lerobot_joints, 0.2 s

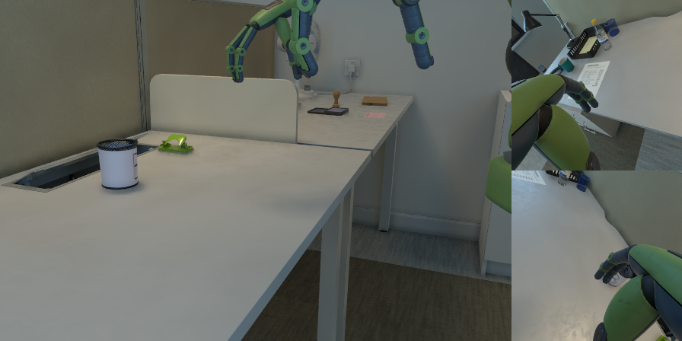R joints 47 -3 -1 117 32 31 -77, 414 -584 246, 0 1 -100, 100 -2 0, 117, tips 15 -24 142, 23 107 144, 6 109 144. L joints -45 25 -4 107 -56 44 74, 549 -51 310, 0 0 -100, -100 0 0, 118, tips 15 27 141, 23 -110 144, 6 -110 144. Torso joints 418. Camera 842 362 340, -37 -88 -28, -92 39 0
{"right_j1.pos": 47.5, "right_j2.pos": -3.1, "right_j3.pos": -1.5, "right_j4.pos": 116.9, "right_j5.pos": 31.8, "right_j6.pos": 31.2, "right_j7.pos": -76.7, "right_grip.pos": 99, "right_thumb_x.pos": 15.2, "right_thumb_y.pos": -24.3, "right_thumb_z.pos": 142.1, "right_index_x.pos": 23.1, "right_index_y.pos": 107.4, "right_index_z.pos": 144.1, "right_middle_x.pos": 6.2, "right_middle_y.pos": 108.8, "right_middle_z.pos": 143.7, "left_j1.pos": -44.9, "left_j2.pos": 24.8, "left_j3.pos": -4.4, "left_j4.pos": 106.6, "left_j5.pos": -55.5, "left_j6.pos": 44.5, "left_j7.pos": 74.3, "left_grip.pos": 100, "left_thumb_x.pos": 15.1, "left_thumb_y.pos": 27.5, "left_thumb_z.pos": 140.9, "left_index_x.pos": 23.1, "left_index_y.pos": -110.2, "left_index_z.pos": 143.8, "left_middle_x.pos": 6.1, "left_middle_y.pos": -110.3, "left_middle_z.pos": 143.7, "t1.pos": 418.3}

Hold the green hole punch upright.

{"right_j1.pos": 48.5, "right_j2.pos": -1.4, "right_j3.pos": -2.8, "right_j4.pos": 115.4, "right_j5.pos": 35.0, "right_j6.pos": 30.5, "right_j7.pos": -73.5, "right_grip.pos": 94, "right_thumb_x.pos": 15.2, "right_thumb_y.pos": -18.3, "right_thumb_z.pos": 144.1, "right_index_x.pos": 23.1, "right_index_y.pos": 105.7, "right_index_z.pos": 143.8, "right_middle_x.pos": 6.2, "right_middle_y.pos": 107.8, "right_middle_z.pos": 143.7, "left_j1.pos": -44.9, "left_j2.pos": 24.9, "left_j3.pos": -4.3, "left_j4.pos": 106.4, "left_j5.pos": -55.4, "left_j6.pos": 44.6, "left_j7.pos": 74.2, "left_grip.pos": 100, "left_thumb_x.pos": 15.1, "left_thumb_y.pos": 27.5, "left_thumb_z.pos": 140.9, "left_index_x.pos": 23.1, "left_index_y.pos": -110.2, "left_index_z.pos": 143.8, "left_middle_x.pos": 6.1, "left_middle_y.pos": -110.3, "left_middle_z.pos": 143.7, "t1.pos": 418.2}
